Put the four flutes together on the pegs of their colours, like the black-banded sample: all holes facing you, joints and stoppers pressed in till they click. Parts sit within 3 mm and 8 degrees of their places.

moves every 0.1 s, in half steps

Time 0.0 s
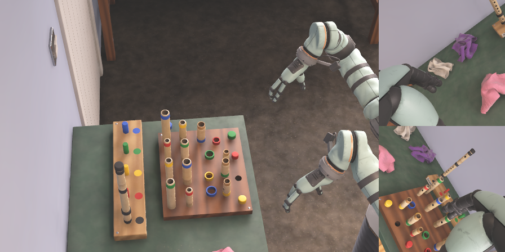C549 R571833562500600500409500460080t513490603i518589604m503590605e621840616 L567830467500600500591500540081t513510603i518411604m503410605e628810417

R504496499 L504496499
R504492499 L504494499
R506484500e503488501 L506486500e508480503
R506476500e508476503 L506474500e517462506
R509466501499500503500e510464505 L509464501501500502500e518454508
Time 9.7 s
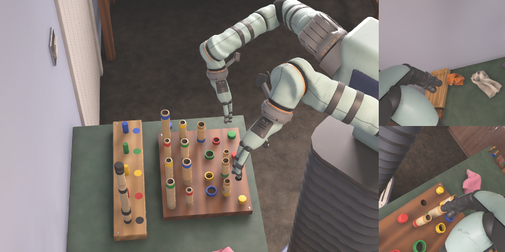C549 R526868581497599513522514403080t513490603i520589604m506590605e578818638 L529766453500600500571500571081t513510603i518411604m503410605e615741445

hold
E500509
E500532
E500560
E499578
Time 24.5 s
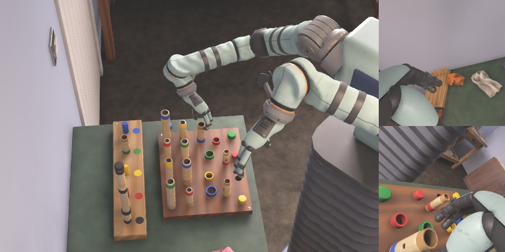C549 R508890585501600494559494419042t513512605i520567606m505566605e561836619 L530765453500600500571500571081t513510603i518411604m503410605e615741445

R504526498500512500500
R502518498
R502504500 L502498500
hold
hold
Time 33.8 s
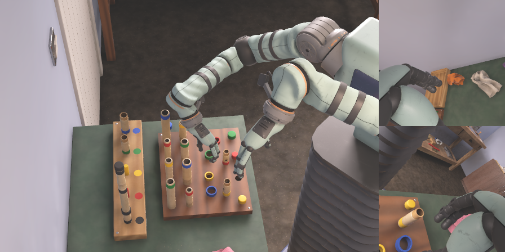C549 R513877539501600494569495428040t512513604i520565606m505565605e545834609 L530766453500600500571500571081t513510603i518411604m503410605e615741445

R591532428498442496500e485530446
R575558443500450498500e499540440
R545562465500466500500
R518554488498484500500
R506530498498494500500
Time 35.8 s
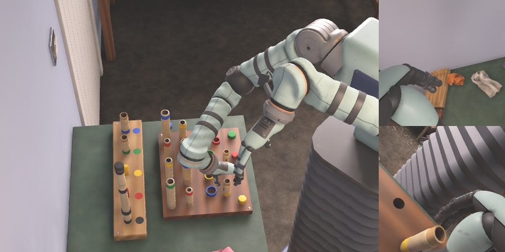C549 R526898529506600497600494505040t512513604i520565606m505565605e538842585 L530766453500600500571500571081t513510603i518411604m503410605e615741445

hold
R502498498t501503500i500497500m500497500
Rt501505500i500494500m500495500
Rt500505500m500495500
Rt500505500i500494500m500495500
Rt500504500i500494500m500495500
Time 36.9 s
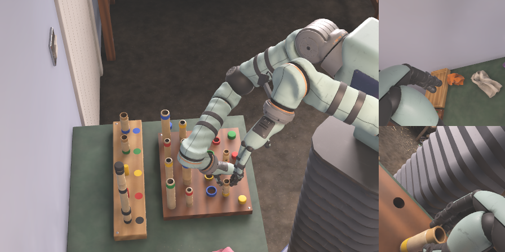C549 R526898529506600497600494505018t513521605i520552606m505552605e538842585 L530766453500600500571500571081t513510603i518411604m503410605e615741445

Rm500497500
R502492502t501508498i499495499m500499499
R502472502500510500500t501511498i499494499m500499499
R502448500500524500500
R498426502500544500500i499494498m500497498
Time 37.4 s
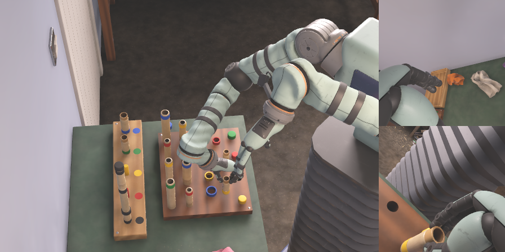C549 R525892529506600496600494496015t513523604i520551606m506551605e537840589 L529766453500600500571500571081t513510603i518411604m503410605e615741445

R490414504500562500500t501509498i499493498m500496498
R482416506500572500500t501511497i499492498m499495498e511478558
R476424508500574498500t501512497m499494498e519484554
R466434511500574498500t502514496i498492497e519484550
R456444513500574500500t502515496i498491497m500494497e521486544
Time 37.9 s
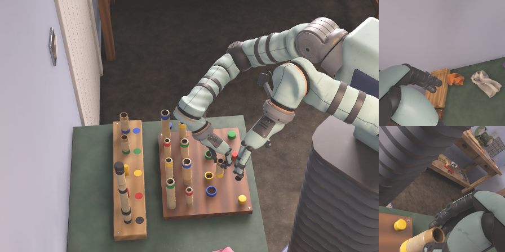C549 R519872531502600494577494436014t512523604i521550606m505551605e540833604 L530766454500600500571500571081t513510603i518411604m503410605e615741445

R448456515500576500500t502516496m500493497e525494538
R444468515500576500500
R444480515498574500500
R442488517500574502500
R442492517500574502500e524514510
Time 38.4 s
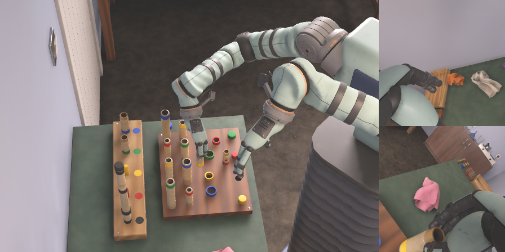C549 R503864535498600494516494402013t512524605i521550606m505551605e546832612 L529766453500600500571500571081t513510603i518411604m503410605e615741445

R442492515500574502500e522518502
R444494515500574502500e516516498
R444494515500574502500e512514494
R444494515500576502500t503515495i497490496e506518486
R442492515500576502500e500520476
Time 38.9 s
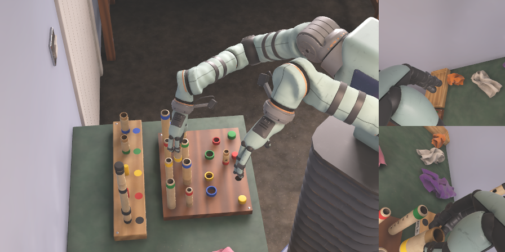C549 R486863539494600496449494414013t512524605i521550606m505551605e550836611 L530766453500600500571500571081t513510603i518411604m503410605e615741445

R442494515500574500500e493522466
R442494515502574500500e485520456
R440494515502576502500e481522446
R438494515502576502500
R438492515502574502500
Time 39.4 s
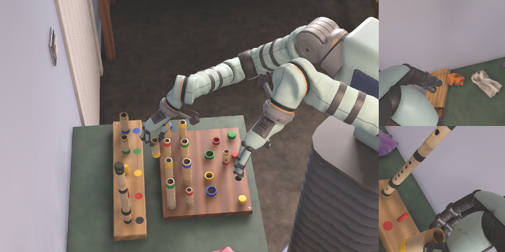C549 R471862544494600500408494462014t512524604i520550606m505550605e546842599 L530766453500600500571500571081t513510603i518411604m503410605e615741445

R436492515502574502500
R432496517502576502500
R430502517502576500500
R438524515504574500500
R450548511504572500500
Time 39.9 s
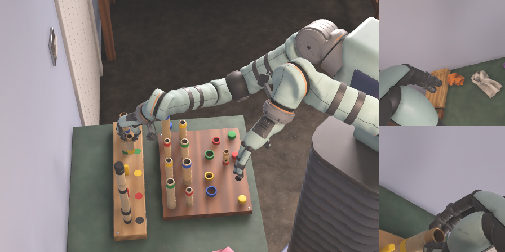C549 R450864549497600504408495538014t512524604i520550606m505550605e535841576 L529766453500600500571500571081t513510603i518411604m503410605e615741445

R470560507502560502500
R490560502502544502500
R502548500502524502500
R504532500
R504520500502500500500
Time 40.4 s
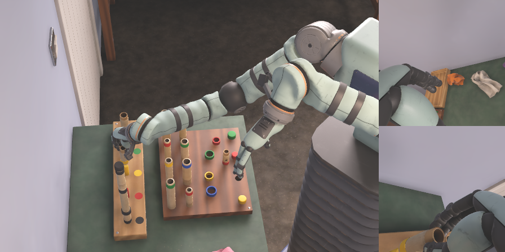C549 R445879550498600506426494567014t512524604i520550606m505550605e532839565 L529766453500600500571500571081t513510603i518411604m503410605e615741445

R504512500
hold
hold
hold
R504496500
hold
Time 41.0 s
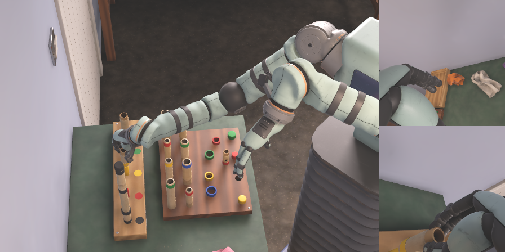C549 R446881550498600507426494567014t512524604i520550606m505550605e532839565 L529766453500600500571500571081t513510603i518411604m503410605e615741445

R504498502
R502500502502500498500
R502500502
R502500502502500498500
R504504502
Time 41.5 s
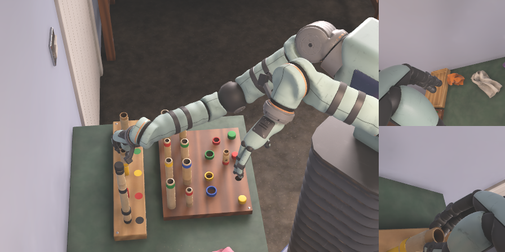C549 R445882550500600508426494567014t512524604i520550606m505550605e531838564 L529766453500600500571500571081t513510603i518411604m503410605e615741445

R504508502
R504514500
R504514500
R504506500
R504500500
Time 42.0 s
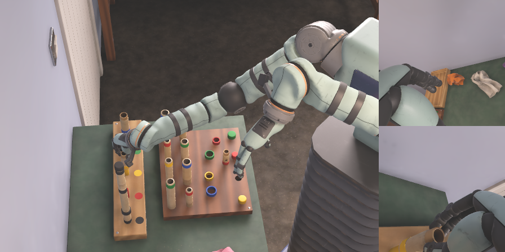C549 R445886551500600508426494567014t512524604i520550606m505550605e531838564 L529766453500600500571500571081t513510603i518411604m503410605e615741445

hold
hold
R502508500
R502522500
R504530500
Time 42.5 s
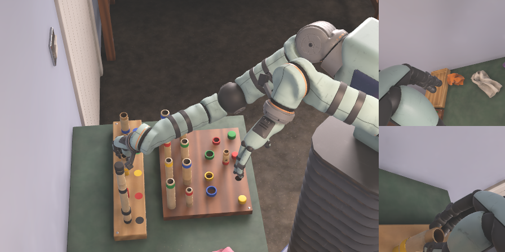C549 R445889551500600508426494567014t512524604i520550606m505550605e531838563 L530766453500600500571500571081t513510603i518411604m503410605e615741445

R504532500
R504524500
R502514500
hold
R504498502
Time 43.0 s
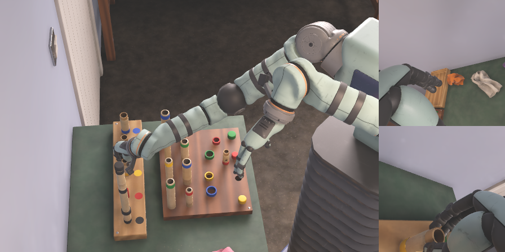C549 R445896551500600508426494567014t512523604i520549605m505550605e530837562 L530766453500600500571500571081t513510603i518411604m503410605e615741445

hold
hold
R504496500t501512497i499492497m500496498
Rt500504499i500497499m500498499
Rt500499500i500501500m500501500
Rt500499500i499501500m500501500
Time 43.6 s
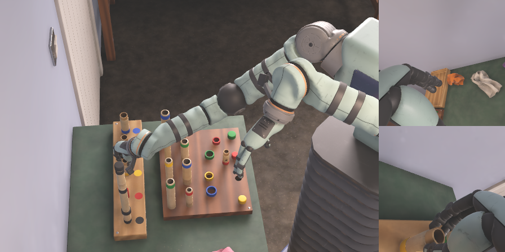C549 R445896551500600508426494567016t512522604i520551606m505551605e530837562 L529766453500600500571500571081t513510603i518411604m503410605e615741445

Rt501498500i499502500m500502500
R504496500500498500500t501498500i500502500m500503500
R502494500500486500500t501495500i500507500m500507500e500502520
R502494500500470500500t500492500i500513499m500510500
R504496500500452500500t500495500i500510500
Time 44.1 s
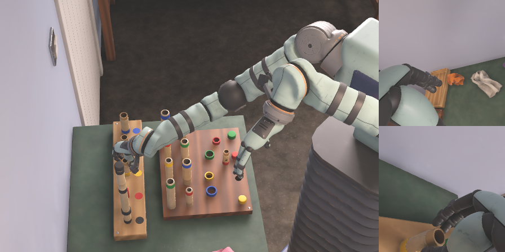C549 R445896550499600508416495554032t512516605i520561605m505560605e531839567 L529766453500600500571500571081t513510603i518411604m503410605e615741445

R504494502500438500500t500498500i500505500m500505500
R504496500498432500500
R504496500498430500500
R502496498498428500500
R502496498498428500500
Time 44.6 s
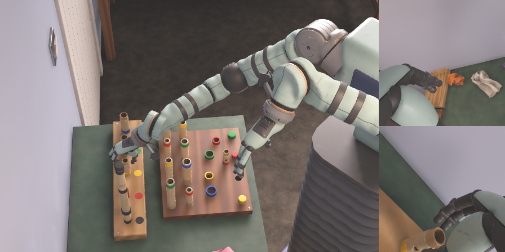C549 R446896550494600506400495492035t512515605i520563605m505563605e534839585 L530766453500600500571500571081t513510603i518411604m503410605e615741445

R502496500498428500500
R502494500498428500500
R502494502498430500500
R500494504498436500500
R500492502498450502500
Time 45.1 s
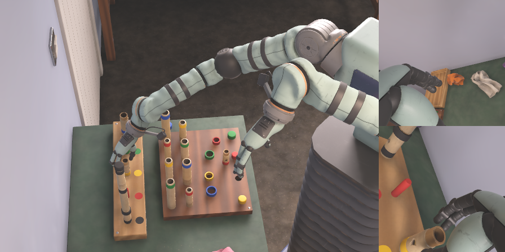C549 R445896550492600501425495434035t512515605i520563605m505563605e530830592 L529766453500600500571500571081t513510603i518411604m503410605e615741445

R502492498498466502500
R504494500500482500500
hold
hold
hold
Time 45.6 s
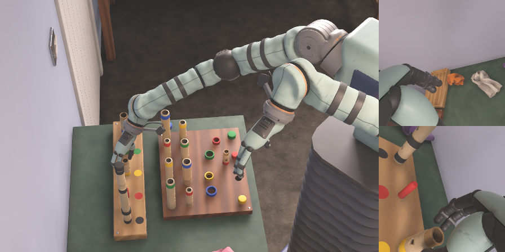C549 R445896550492600500433494426035t512515605i520563605m505563605e529830590 L530766453500600500571500571081t513510603i518411604m503410605e615741445

R504498500498500498500t500506500i500495500m500495500
R506498500496498498500
R506498500t500506500i500494500m500495500
Rt500505500i500494500m500495500
Rt500504500i500494500m500495500
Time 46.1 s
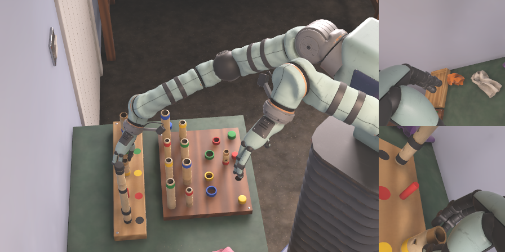C549 R446896550493600498434494425023t513521605i520556606m505557605e529830589 L529766453500600500571500571081t513510603i518411604m503410605e615741445

Rt500499500i500494500m500495500
Rt500499500i500494500m500495500
Ri500499500m500495500
Rm500495500
Rt501505499i499496499m500499499
Rt501510498i499494498m500498498
hold
Rm500497499
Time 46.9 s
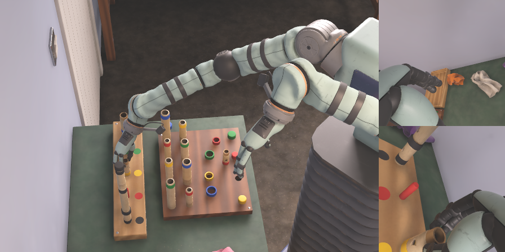C549 R446896550493600498434494425016t512522604i520551605m505551605e529830589 L530766453500600500571500571081t513510603i518411604m503410605e615741445

Rm500496499
Ri499495499
hold
Rt501505499i500496499m500497499
R504496500t500502500i500499500m500499500
Rt500499500i500501500m500501500
Rt500499500i500502500m500502500
R504494500t500498500i500502500m500502500
Rt500498500i500503500m500503500
R502494500500502500500t500495500i500507500m500507500
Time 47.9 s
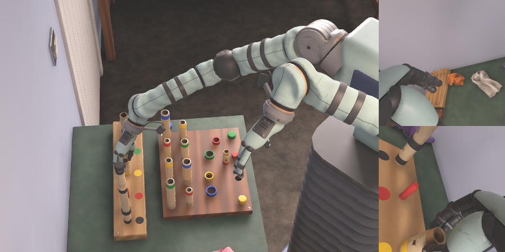C549 R446896550493600498434494425020t512520605i521553606m505553606e529830590 L529766453500600500571500571081t513510603i518411604m503410605e615741445

R502496500500512500500t500493500i500510500m500510500
R504496500500526500500t500496500
R504494500500536500500
R504494500500542500500t501500500
R504494500498538502500
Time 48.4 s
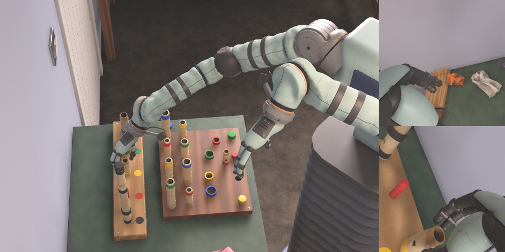C549 R446896550493600500417495445035t512515605i521563606m505563606e530830594 L530766453500600500571500571081t513510603i518411604m503410605e615741445

R504496500498528502500
R502496500500516500500
hold
hold
hold
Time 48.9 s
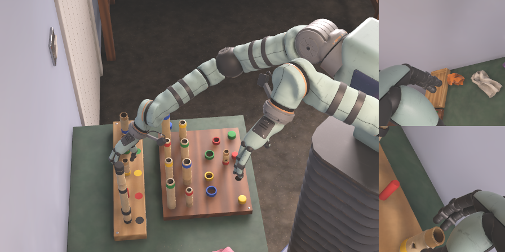C549 R445896550493600501410494457035t513515605i521563606m505563606e531831594 L529766453500600500571500571081t513510603i518411604m503410605e615741445

R506498500t500504500i499495500m500496500
Rt500506500i499493500m500494500
R504498498i500493500m500494500
Rt500505500i500493500m500494500
Rt500505500i500493500m500494500
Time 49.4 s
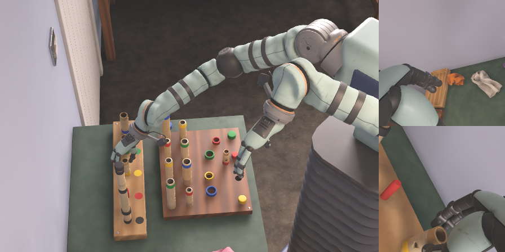C549 R446896550493600501410494457021t513522605i520554606m505556606e531831594 L530766453500600500571500571081t513510603i518411604m503410605e615741445

Rt500505500i500493500m500494500
Rt500500499i500498499m500494499
Rt500505499i499496499m500498499
Rt501509498i499495498m500498498
R504496500500496500500
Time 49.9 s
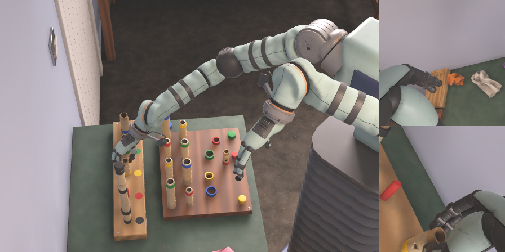C549 R446896550493600501410494456016t513523605i520551606m505552605e531831594 L530766453500600500571500571081t513510603i518411604m503410605e615741445

R504496502500486500500i499495498m500497499
R504498502500476500500
R504498500500474500500i499495499
R504498500500476500500
R504498500500484500500
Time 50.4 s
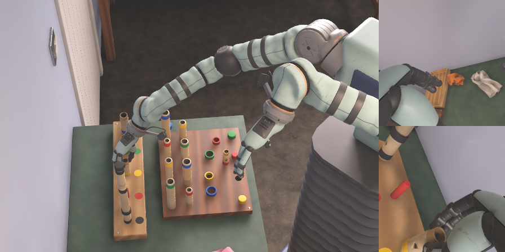C549 R446896550493600499421494439015t513524605i520551606m505552605e530829593 L530766453500600500571500571081t513510603i518411604m503410605e615741445

hold
hold
hold
Re494492498
Re490484502
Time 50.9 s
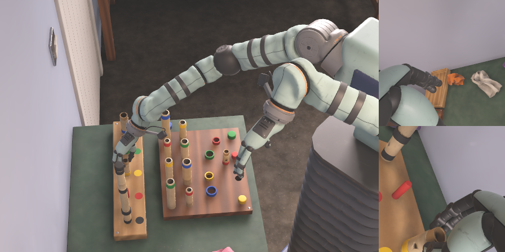C549 R446896550493600499422494438015t513524605i520551606m505552605e529828593 L530766453500600500571500571081t513510603i518411604m503410605e615741445

Re490482502
Rt500504499i500497499m500498499
R502496500t500499500i500501500m500501500
hold
R504496500t500498500i500502500m500502500
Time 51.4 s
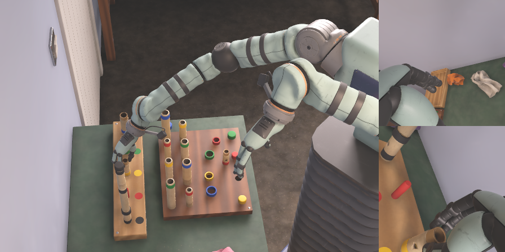C549 R446896550493600499422494438018t513522605i520552606m505553605e528826594 L530766453500600500571500571081t513510603i518411604m503410605e615741445

Rt500498500i500502500m500503500
Rt500497500i500503500m500503500
R504492500t500492500i499512499m500508500
R504486500t500494500i500510499m500508500
R504472500t500497500
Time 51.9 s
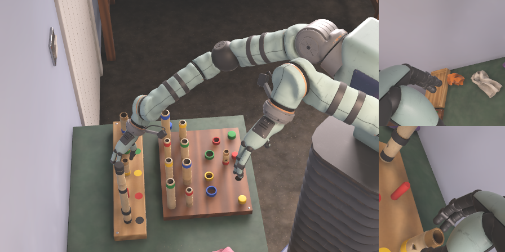C549 R446894550493600499422494438034t513515605i520563605m505562605e528825595 L529766453500600500571500571081t513510603i518411604m503410605e615741445

R506450500i500502500
R530442503
R570448509
R604466512500508500500
R622484512500524498500
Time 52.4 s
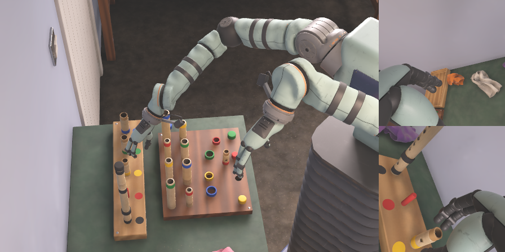C549 R462883552493600500419494442035t513516605i520564605m505563605e533816611 L529766453500600500571500571081t513510603i518411604m503410605e615741445

R618494510498544498500
R602496508498562500500
R586496506500572500500
R576496507500576500500
R572498509500578500500
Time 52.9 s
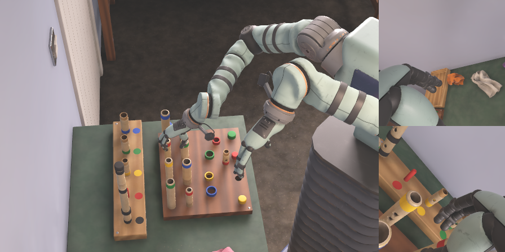C549 R487883555494600503400494500035t513516605i520564605m505563605e551831618 L530766453500600500571500571081t513510603i518411604m503410605e615741445

R572498509502576500500
R572498507502576500500
R572496507502576500500
R572498507502576500500
R572500505502576498500
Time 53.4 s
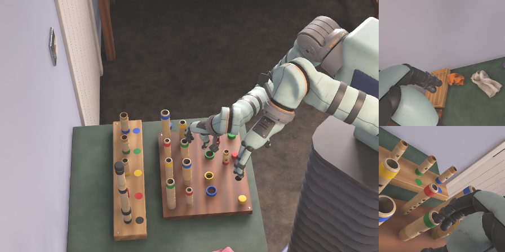C549 R505883557497600505425494565035t513516605i520564605m505564605e572856596 L530766453500600500571500571081t513510603i518411604m503410605e615741445

R574500505502576498500
R578500505502576498500
R580510506502574498500e572510389
R578526507504570498500e558500419
R560540505504556498500e539496447
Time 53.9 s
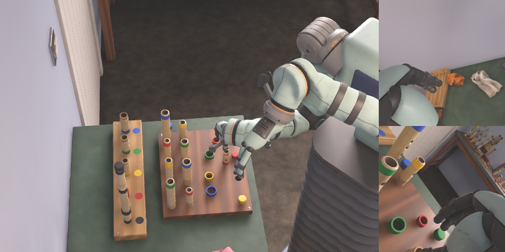C549 R525887559502600506482494598035t513516605i520564605m505564605e593863565 L530766453500600500571500571081t513510603i518411604m503410605e615741445

R532548501502536498500e514498480
R512540500500518498500
hold
R502502500500502500500
hold
